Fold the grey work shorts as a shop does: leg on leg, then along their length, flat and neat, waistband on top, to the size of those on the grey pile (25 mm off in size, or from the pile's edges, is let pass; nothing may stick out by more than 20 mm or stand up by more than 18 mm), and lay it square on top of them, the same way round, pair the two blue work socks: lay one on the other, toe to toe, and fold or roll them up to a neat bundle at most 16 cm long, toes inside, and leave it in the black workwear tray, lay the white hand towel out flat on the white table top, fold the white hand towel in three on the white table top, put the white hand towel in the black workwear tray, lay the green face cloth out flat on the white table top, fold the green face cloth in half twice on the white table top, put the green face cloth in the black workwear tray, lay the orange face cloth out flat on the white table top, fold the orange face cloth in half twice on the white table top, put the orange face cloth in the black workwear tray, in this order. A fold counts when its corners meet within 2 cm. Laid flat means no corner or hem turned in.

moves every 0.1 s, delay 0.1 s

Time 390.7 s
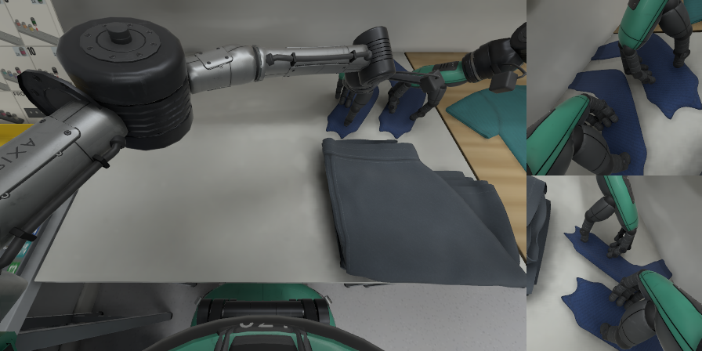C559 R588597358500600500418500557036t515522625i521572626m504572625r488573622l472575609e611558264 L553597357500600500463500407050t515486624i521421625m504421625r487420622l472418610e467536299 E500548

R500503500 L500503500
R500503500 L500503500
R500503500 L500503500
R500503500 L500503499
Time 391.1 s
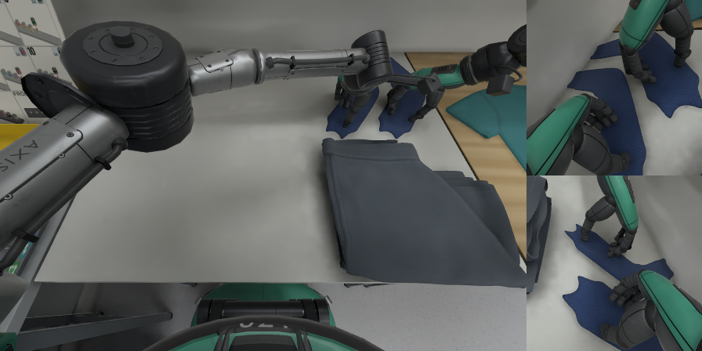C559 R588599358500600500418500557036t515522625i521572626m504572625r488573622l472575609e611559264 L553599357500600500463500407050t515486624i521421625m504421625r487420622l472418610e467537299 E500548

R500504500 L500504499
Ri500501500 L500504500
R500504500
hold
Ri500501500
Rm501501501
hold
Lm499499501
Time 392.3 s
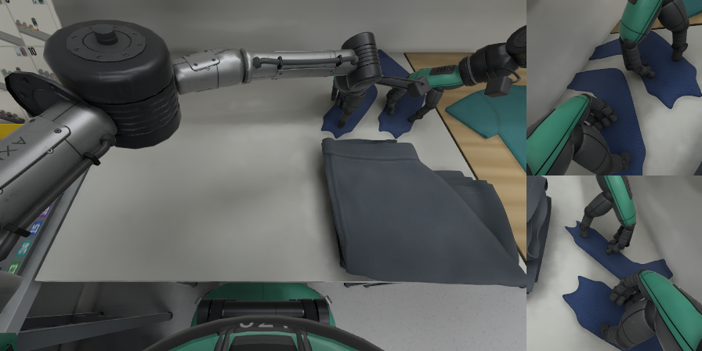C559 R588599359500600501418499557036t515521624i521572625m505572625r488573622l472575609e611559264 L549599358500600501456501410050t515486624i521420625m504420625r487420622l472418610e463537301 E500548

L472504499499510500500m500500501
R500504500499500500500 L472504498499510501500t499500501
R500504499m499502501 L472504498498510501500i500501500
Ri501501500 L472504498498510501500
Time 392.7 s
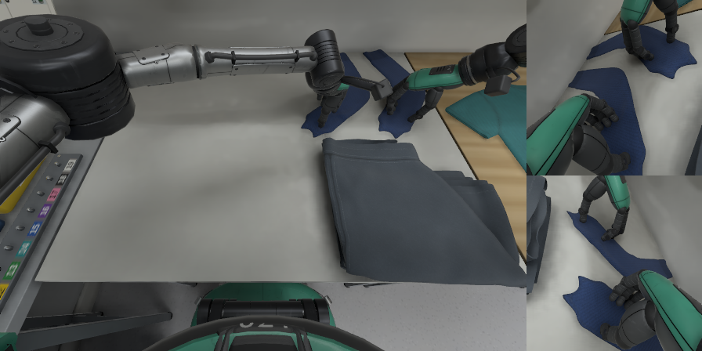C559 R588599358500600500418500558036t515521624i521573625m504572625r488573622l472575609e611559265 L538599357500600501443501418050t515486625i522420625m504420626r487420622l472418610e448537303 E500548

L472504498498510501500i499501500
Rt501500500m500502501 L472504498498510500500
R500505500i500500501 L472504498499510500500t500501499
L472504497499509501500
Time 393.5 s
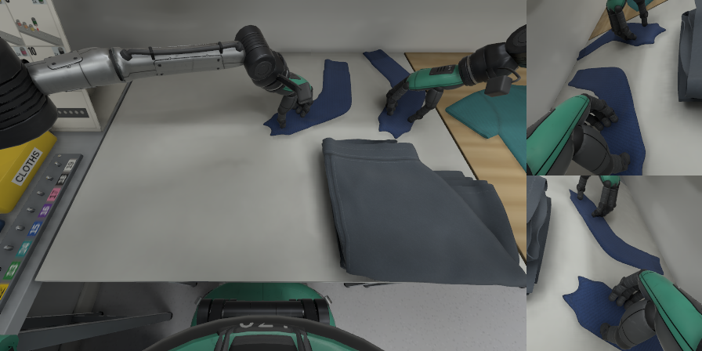C559 R588599358500600500418500558036t515521624i521572626m504572625r488573622l472575609e611559264 L515599355500600500422500438050t515486624i521421625m504420625r487420622l472418610e424538301 E500548

L473504496498509500500m500500501
L473504495498509500500i500501500
L473504495499509501500
Ri499501500 L472504495499509501500i501502500
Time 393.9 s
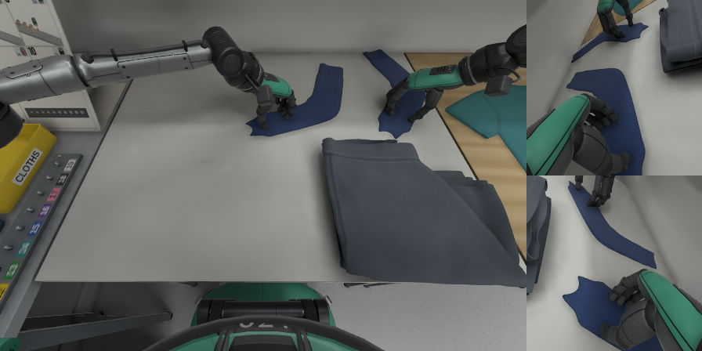C559 R588599358500600500418500558036t515521624i521572626m504572625r488573622l472575609e611559264 L504599353501600500414501449051t515486624i521420625m504420625r487420622l472418610e413539297 E500548

L478504496499508501500t501500500
Rt501499499 L489504498m500501501
hold
hold
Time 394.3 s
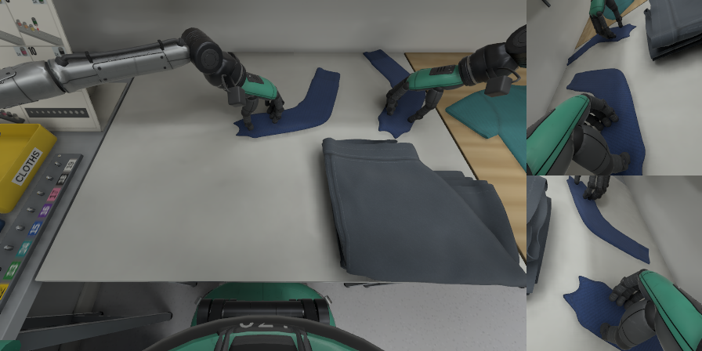C559 R588599358500600500418500558036t515521624i521572626m504572625r488573622l472575609e611559264 L497599352501600501410501456050t515485624i521421625m504420625r487420622l472418610e407540294 E500548

Rt500500501 Lt500501501
Rt499500501 Li500501501
R499504500i501500499 L496505499499501501500m500501500
R495504499499501499500 L486504497498504502500
R489504498499502499500 L476504494498507502500i499501500
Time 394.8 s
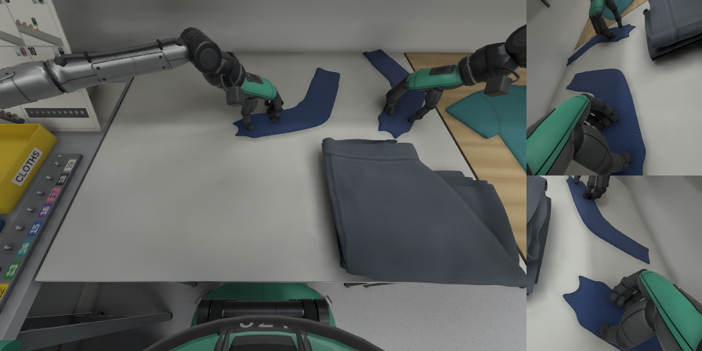C559 R588599358500600500418500558036t515521624i521572625m504572625r488573622l472575609e611559264 L496599352500600500410501457050t515486625i521421626m504421626r487420622l472418610e407540294 E500548

R486504498499503499500t500501500 L472504493499509501500
R485504498499503500500i500501501 L472504493499509501500t500500499
R485504498499504500500m501503502 L473504493498509501500i500501499
R485504498499505500500 L473504493498509501500
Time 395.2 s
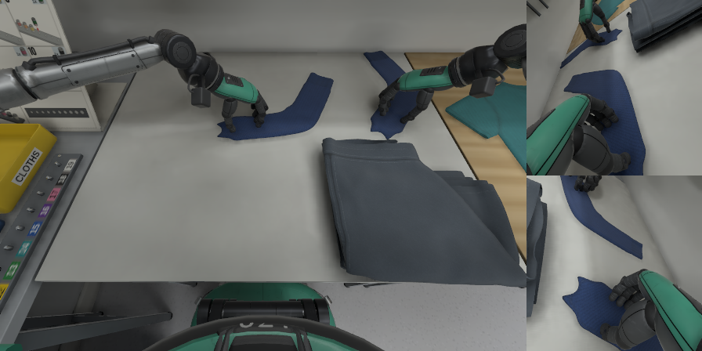C559 R582599358500600500421500561036t515521624i521572625m504572625r488573622l472575609e611560263 L485599349500600500405500469050t515486625i520421626m504421625r487420622l472418610e400541290 E500548

R485505498499505500500 L473504493499509501500
R485505499499506500500m500504501 L473503492499509501500
R484505499499506500500 L473503492499509501500
R483505499499507500500 L474504492499508501500i501500500
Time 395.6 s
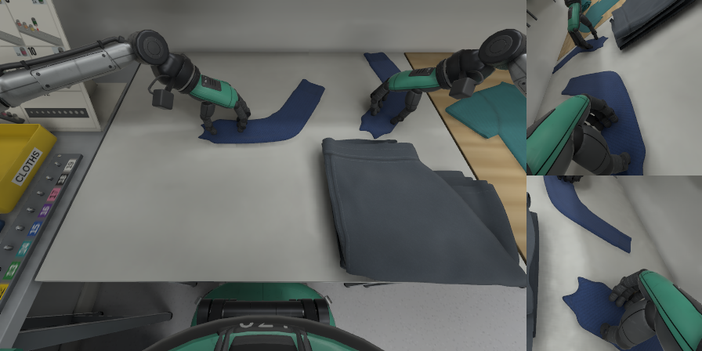C559 R576599357500600500427500568035t515521624i521572625m504571625r488573622l472575609e612560262 L474599346500600500402500481049t515486624i521421625m504421625r487420622l472418610e394542285 E500548

R483505499499507499500 L474503492499508501500m500499500
R483505500499508499500 L474503492498508501500
R483505500499508500500i500502501m500504502 L475504492498508501500
R482505500499508500500 L475504492499508501500
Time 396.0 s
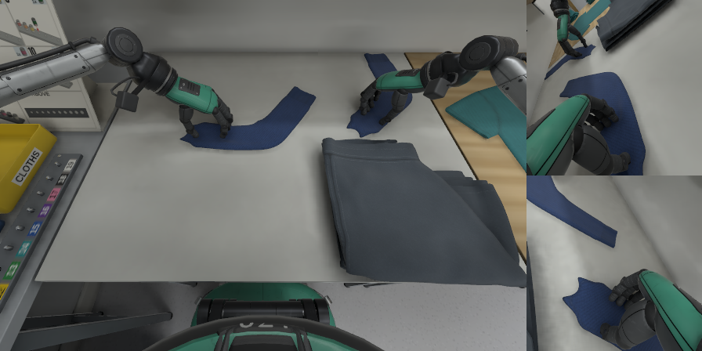C559 R569599357501600500435500576036t515521624i521572625m504572625r488573622l472575609e611561262 L463599342500600499400500493050t515486624i521421625m504420625r487420622l472418610e389543279 E500548

R482505500499509500500 L474503491499508501500m500500501
R482505500499509500500i500502500 L475503491499508501500
R482505500498509500500m499503501 L476503491499508501500
R481505501498509499500 L476504491499508501500
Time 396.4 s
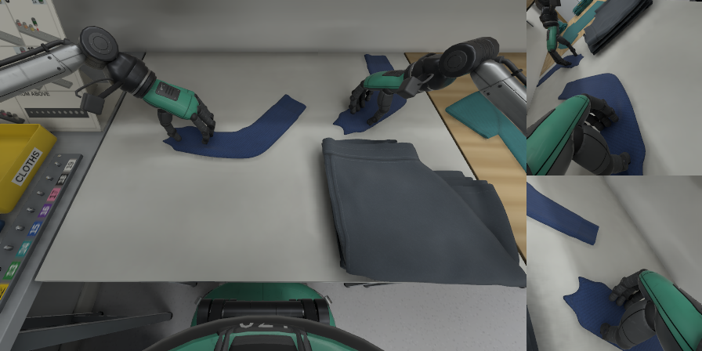C559 R562599358500600500446500584037t515521624i521573626m504573626r488573622l472575609e610563262 L453599339500600500400500505050t515486624i521421625m504420625r487420622l472418610e385543275 E500548

R481505501499509499500 L476504491499507501500i499500501
R481505501499510500500i500501500m500503501 L476503491499507501500m501501501
R481505501499510500500 L476503491499507501500
R481504502499510500500m501503501 L477504491499506501500
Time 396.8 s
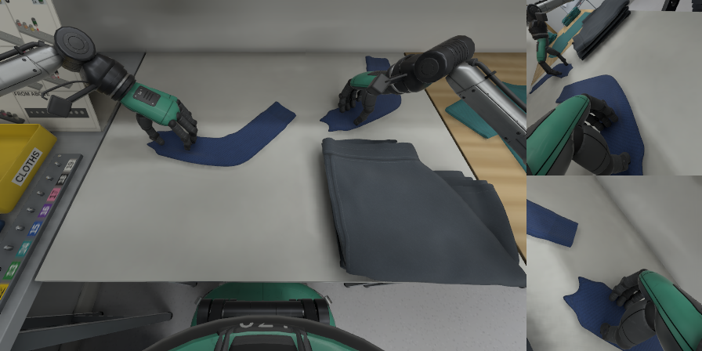C559 R554599358500600500459500591036t515521624i521573625m503573625r488573622l472575609e607565265 L443599335500600500401500515051t515486624i520420626m504420625r487420622l472418610e382542270 E500548

R481504502499510500500i500501500 L478504490499506501500
R481504502499510500500 L480504491499506501500
R481504502499510499500m500502501 L486503494499504501500i501502499
R482505502499510499500 Lm499500500
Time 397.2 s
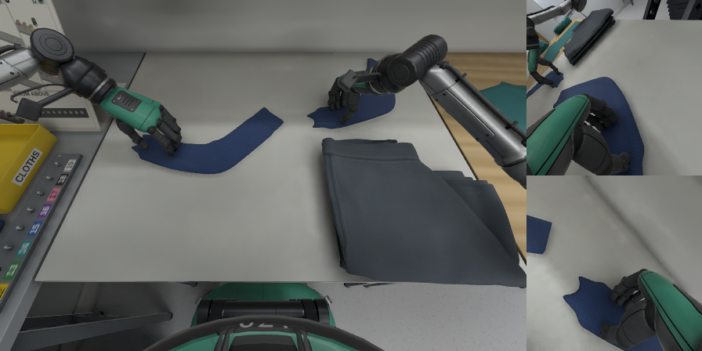C559 R546599359500600500473500596037t515521624i521573625m504573625r488573622l472575609e603568268 L435599331500600500403500523050t515486624i520420626m505421626r487420622l472418610e379542266 E500548

R482505502499510500500i501500500 L497504499
R481504502499510500500t501500500
R481504502499510500500
R481505503499510500500m501502501
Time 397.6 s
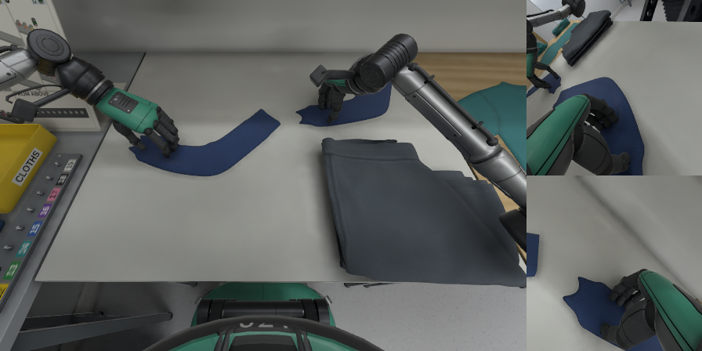C559 R539599360501600500487500599036t515522624i521573625m504573625r488573622l472575609e597571273 L434599331500600499403500524050t515486624i521422625m504421625r487420622l472418610e378541266 E500548

R482505504499510500500 Lm500500501
R482505503499510500500t500499500m501501501 L499504501i500500501
R482504503499510500500
R482505504499510500500i499500500m500501501 L499504500i500499500
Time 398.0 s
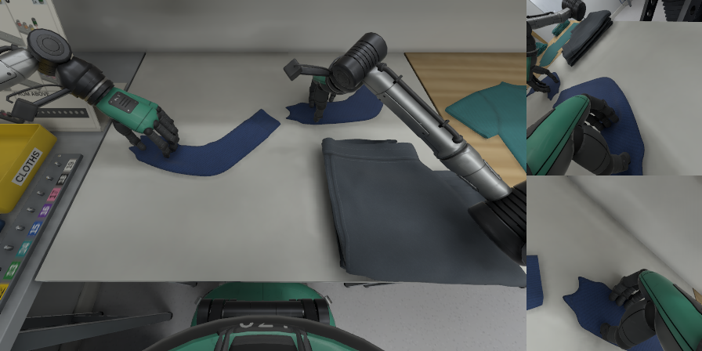C559 R531599362500600500503500600037t515521624i521573625m505573625r488573622l472575609e589573277 L434599331500600499403500524050t515486624i521422625m504421625r487420622l472418610e378541266 E500548

R482505505499510500500 Li500499500m500500501
R482505504499510499500
R483505504499510499500t501500500i500500501 Li500499500
R483505505499510500500
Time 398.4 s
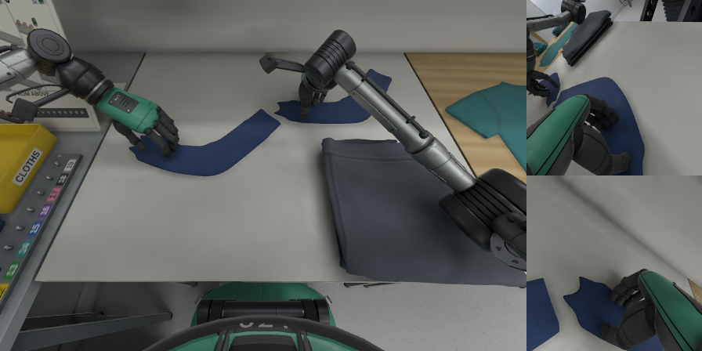C559 R524599364501600500518499598036t515521624i520572625m504572625r488573622l472575609e581574282 L434599331500600499403500524050t515486624i521421626m504421625r487420622l472418610e378541266 E500548

R483505505499510500500m499502501
R483505505499510500500 Li500499500
R483505505499510500500t501501500i501501500
R484505506499510500500m500502501
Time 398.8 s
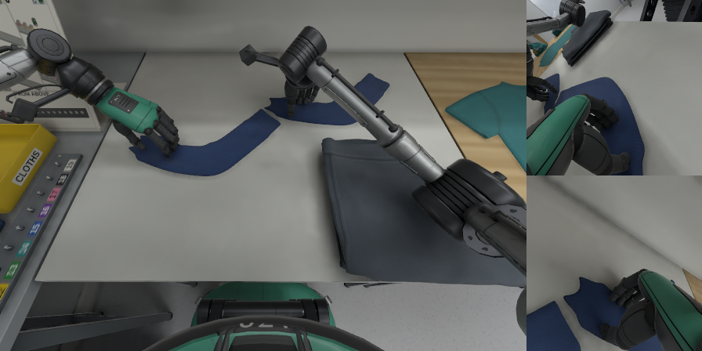C559 R517599366501600500532499595036t515521624i520571626m503572625r488573622l472575609e571574286 L434599331500600499403500524050t515486624i521421625m504421625r487420622l472418610e378541266 E500548

R484505506499510500500 L499503500m500499500
R485504505499509500500i501501500
R491504503499506500500
Rm501502501 Lm501499501
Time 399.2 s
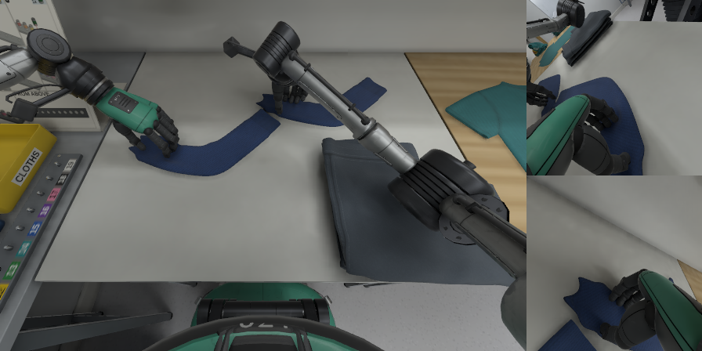C559 R511599368501600500545500589036t515522624i521572626m503573626r488573622l472575609e562573289 L434599330500600499403500524050t515486624i521421625m504421625r487420622l472418610e379541265 E500548

Ri500501500
Rt500499500
Rm500502500 Lm500499501
R499504500e507494503
Re514483509
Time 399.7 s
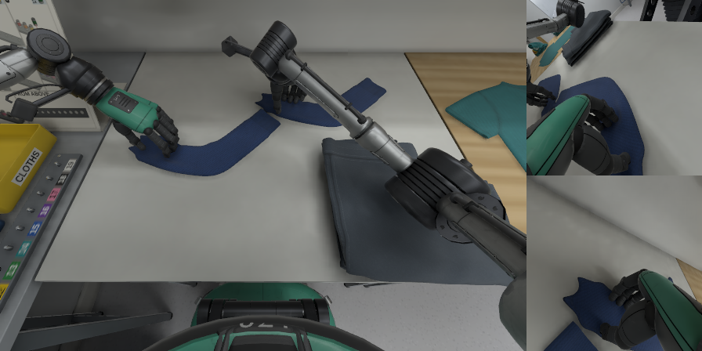C559 R511599368501600500546500589036t515522624i521572625m504573625r488573622l472575609e561572290 L434599331500600499403500524050t515486624i521420625m504421625r487420622l472418610e379541266 E500548

Rt500499500m500501501e517477511
Rt500499500e516474511 Li499500500
R500505500m500500501e515472511 L499504500
Re512471510
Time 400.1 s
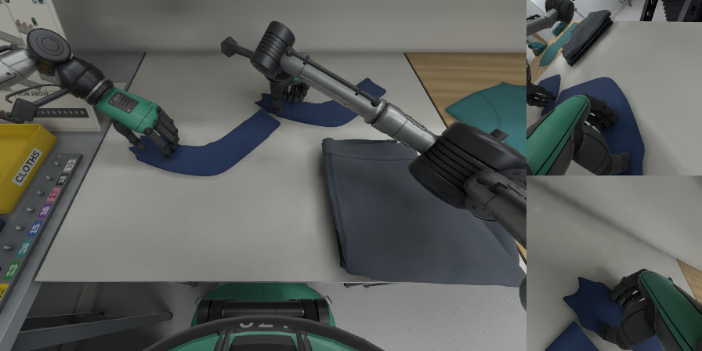C559 R511599368501600500546499589036t515521624i521572625m504573625r488573622l472575609e567563294 L434599331500600499403500524050t515486624i521420625m504421625r487420622l472418610e378541266 E500548

Re510471509
Re508470508
Re505471507 Li501500500
R501505500
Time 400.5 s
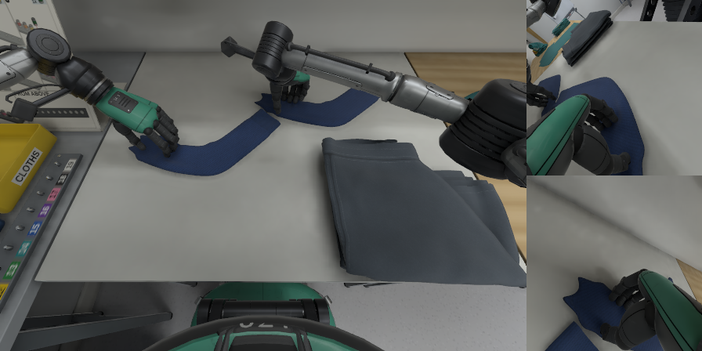C559 R511599368501600501546499589036t515521624i521572625m504573625r488573622l472575609e571550299 L434599331500600499403500524050t515486624i520421625m504421625r487420622l472418610e378541266 E500548

Lm499499501
hold
Rt500499501i499501500
hold
R500503499499498501500 Lm500499501
R499497497499493501500e508495499
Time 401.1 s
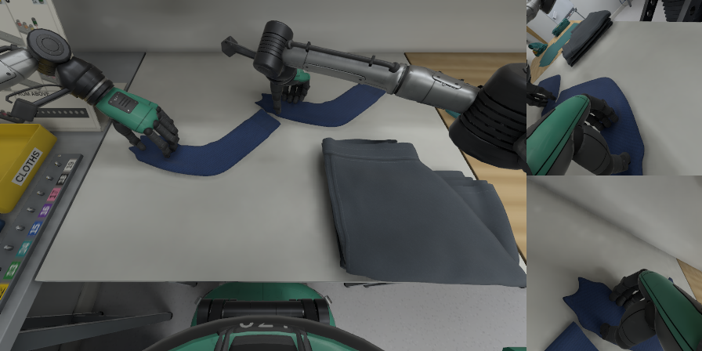C559 R511599368501600500545499589036t515521625i520573625m504573626r488573622l472575609e571546300 L434599330500600499403500524050t515486624i521421625m504421625r487420622l472418610e379541266 E500548

R497491496499488501500
R495485496499486501500t500500499i501499500m500500499
R495485496499486501500m500499499
R493492494499485501500
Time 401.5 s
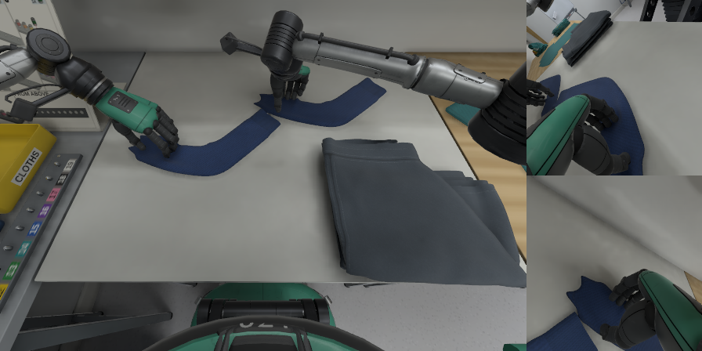C559 R509594366500600499529501596037t515521625i521573625m504573625r488573622l472575609e575543299 L434599330500600499403500524050t515486624i521421625m504421625r487420622l472418610e378541265 E500548

R492498493500483501500 Li500500501
R491500492500482501500
R492500492500483500500
R491500491500483500500e508497497
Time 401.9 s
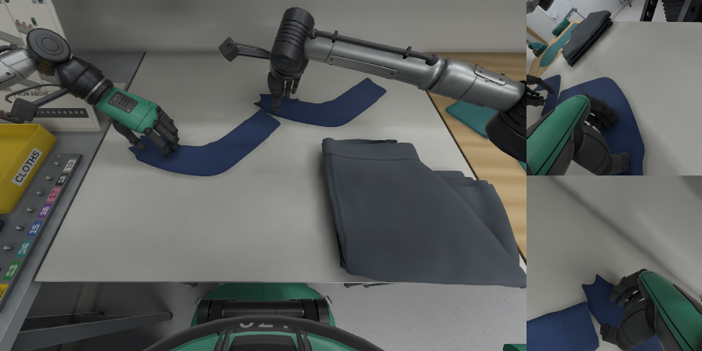C559 R506593363499600499504501600037t515521624i521572625m504573625r488573622l472575609e580543297 L434599330500600499403500524050t515486624i521421626m504421625r487420622l472418610e378541265 E500548

R491501491500483501500e508497497
R491500492500483501500
R491500492500483501500 Li499500499
R491500492500482501500
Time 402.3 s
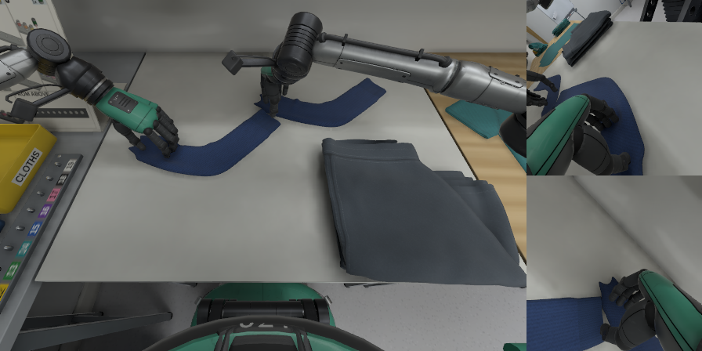C559 R502593359500600499478501598037t515521624i521572625m504573625r488573622l472575609e583542296 L434599330500600499403500524050t515486624i521421626m504421625r487420622l472418610e378541265 E500548

R491500492499483500500
R491500492499483500500 Lm500498501
R491500492500483501500
R491500492500483501500
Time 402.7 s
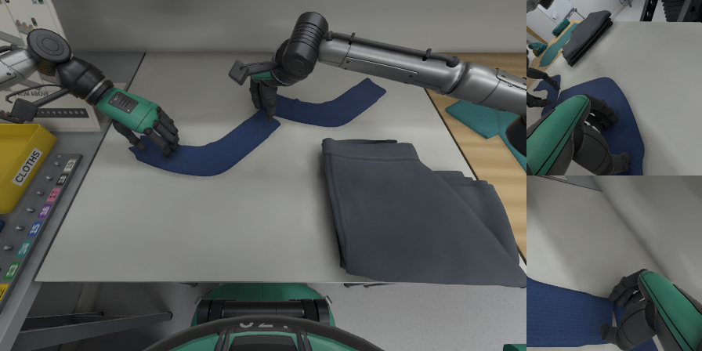C559 R498593356500600499453501588037t515521624i521572625m504573625r488573622l472575609e585543295 L434599330500600499403500524050t515486624i520421625m504421625r487420622l472418610e379541265 E500548

R492503492500483501500e502499499 Li501500500m499498501
R493512492500484501500
R495518493500488500500
R498513495500494500500
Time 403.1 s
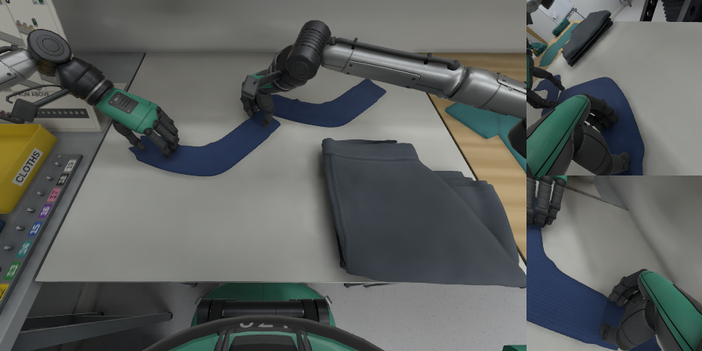C559 R495596352499600499433500574037t515521624i521572625m504573625r488573622l472575609e586543294 L434599331500600499403500524050t515486624i521421625m504421625r487420622l472418610e379541265 E500548

hold
hold
hold
R500501501499500500500 Lm500498501
R500503501
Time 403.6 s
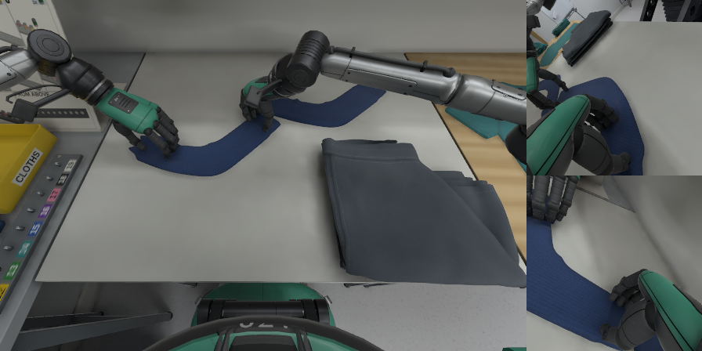C559 R494598351499600499431500572037t515521624i521572625m504573625r488573622l472575609e586545294 L434599330500600499403500524050t515486624i521421625m504421625r487420622l472418610e379541265 E500548

R500504500
R500504500 L499503500i500500501
R500504500
R500504500
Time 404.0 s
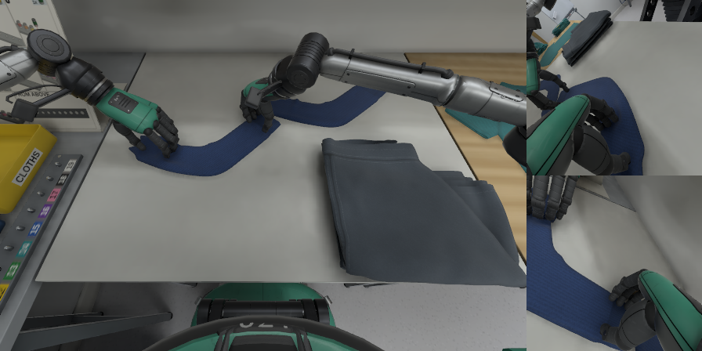C559 R494599351499600499431500572036t515521624i521572625m504571624r488572622l472575609e586545294 L434599331500600499403500524050t515486624i521421626m504420625r487420622l472418610e379541266 E500548

R500504500t500504500i500498500m500501501r500495500l500495500
Rt501508499i500496499m500499500l500494500
hold
Rt500504500i500498500r500497500l500497500 Li499500499
Rt500500501m500500501l500498500
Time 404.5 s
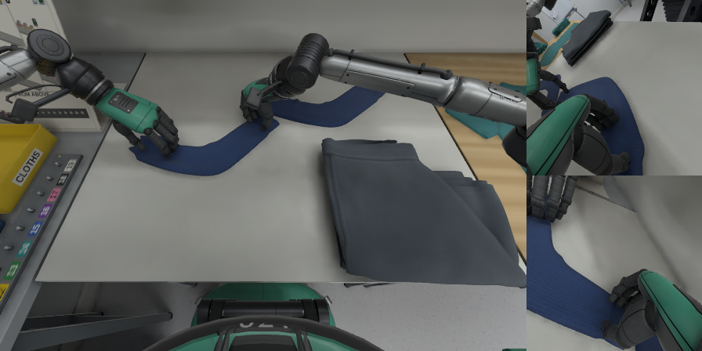C559 R494599352499600499431500572028t516526623i521569624m504570624r488568622l472570609e586545294 L434599331500600499403500524050t515486624i521421626m504420625r487420622l472418610e379541266 E500548

R502504498t500498501r500498500 L500504500
R507504492500503499500m500500501r500498500l500498500 L501503501m500499501
R511504486500506499500i500499500m500499500r500498500l500498500 L502503501
R513504484500507499500r500498500l500498500 L503504501500499501500i501499500
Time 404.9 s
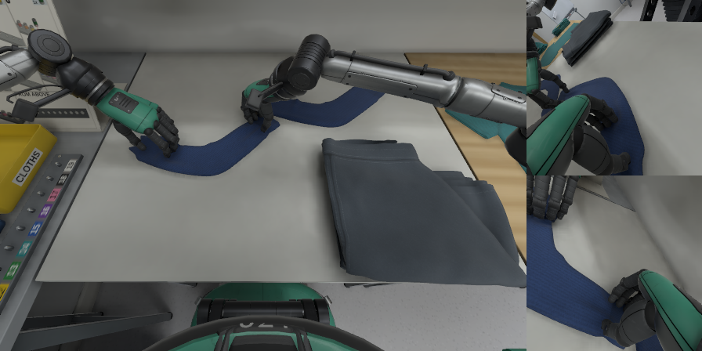C559 R495599350499600500432500573027t516527624i521569625m504570625r488565622l472568609e588545293 L435599331500600499403500524050t515486624i520421625m504421625r487420622l472418610e379542266 E500548

R514504484500507499500 L503503501
R514504484499507499500 L502503501
R513504484499508499500m500500501 L503503501501500500500
R511504483499508499500 L503503500501499500500m499496501
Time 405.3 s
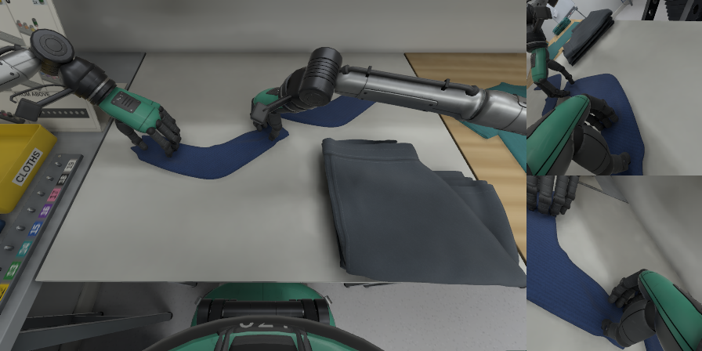C559 R501599343500600500440500580026t516527624i521568625m504569624r488564622l472566609e594546289 L436599331500600499403500523049t515486624i521420625m504422625r487420622l472418610e379542266 E500548

R510504481499508499500 L503503499i500500501
R509504480499509499500l500499500 L503503499
R509504481499509499500m500499500 L504504500
R509504481499508499500 L504504500500499501500m500497501
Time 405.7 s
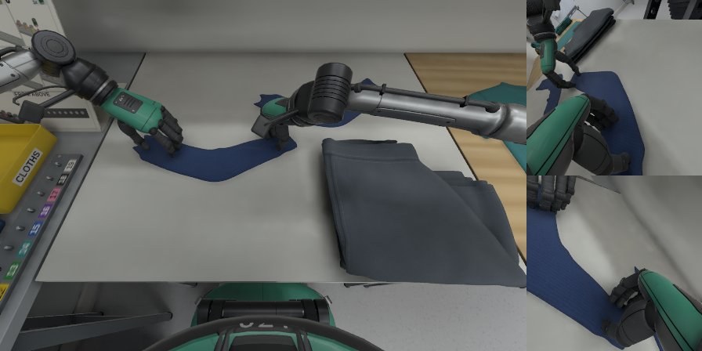C559 R505599336500600500450500587027t516527624i521568625m504569625r488564622l472566609e598547286 L437599331500600500403500522050t515486624i521421626m504421625r487420622l472418610e379542266 E500548

R508504483499507499500 L503503500
R505504490499505500500 L502503499
Rr500499500
R501504499 Li500499500
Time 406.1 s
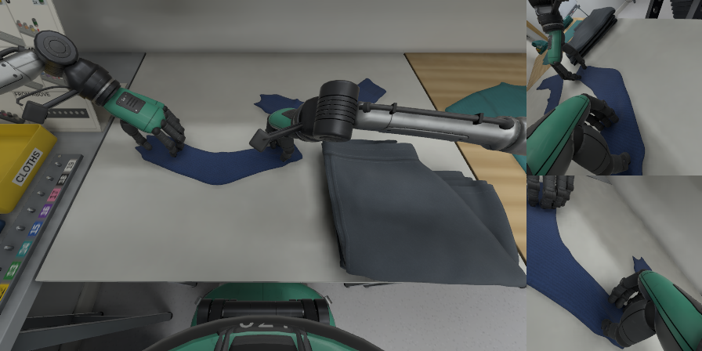C559 R507599330500600500459500591026t516527624i521568625m504568625r488564622l472565609e600547283 L438599331500600500402500521050t515486624i521421626m504420625r487420622l472418610e379542266 E500548

Rt499498500 L500504500
R501499500 L501499500499499501500t500499500i500501499m500499500r500503500l500502500
R502484503499499499500 L503484501499497501500t500493500i500504500m500502500r500507500l500507500
R504473508500498499500 L507473504499495501500t501487499i500508499m500504499
R511479515500497500500t500498501i500502501m500502501r500503500l500503500 L515480510500490500500t501480497i500511499m500507499
